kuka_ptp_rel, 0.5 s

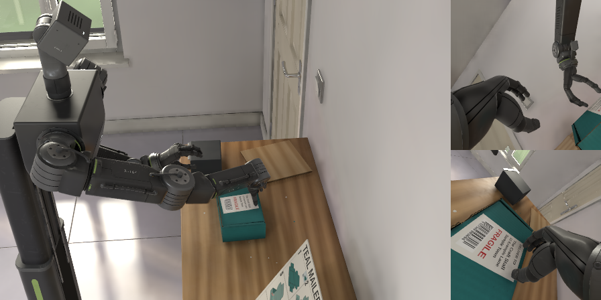R joints 66 -6 -88 35 105 -49 -68, 571 117 85, 10 1 -99, -5 100 0, 46, tips 13 10 105, 17 68 105, 3 68 105, -10 69 102, -23 70 92. L joints -38 13 -12 119 45 34 -51, 382 207 163, 92 18 -36, -38 7 -92, 45, tips 12 -10 105, 20 -68 105, 5 -68 105, -9 -34 55, -18 -33 50. Torso joints 894. Base. Camera 525 -1365 1397, -2 80 -60, 100 2 -2

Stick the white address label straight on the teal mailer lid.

R: PTP_REL {A1 -1.22, A2 -0.30, A3 0.52, A4 -0.96, A5 -0.53, A6 1.65, A7 -2.09}
R: GRIP(44.8)
R: SET_thumb({thumb_x -0.1, thumb_y 1.3, thumb_z 0.0})
L: PTP_REL {A1 0.32, A2 -0.15, A3 0.07, A4 -0.17, A5 0.12, A6 -0.32, A7 -0.12}
L: GRIP(45.5)
